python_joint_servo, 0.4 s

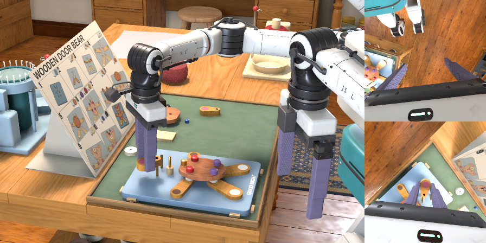R joints 90 32 -85 73 -92 95 26, 565 -213 872, 1 0 -100, 25 -97 1, 35. L joints 115 46 -83 115 117 -104 73, 357 178 1020, 0 0 -100, 0 100 0, 128. Torso joints 274. Camera 750 1000 1601, -19 -87 -45, -98 21 1
right.servo_j([1.577, 0.563, -1.475, 1.269, -1.604, 1.663, 0.456])
right.gripper.move(0.035)
left.servo_j([2.007, 0.801, -1.457, 2.006, 2.039, -1.817, 1.282])
left.gripper.move(0.128)
torso.move(0.274)

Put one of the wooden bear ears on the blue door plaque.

right.servo_j([1.552, 0.566, -1.482, 1.274, -1.618, 1.637, 0.458])
right.gripper.move(0.025)
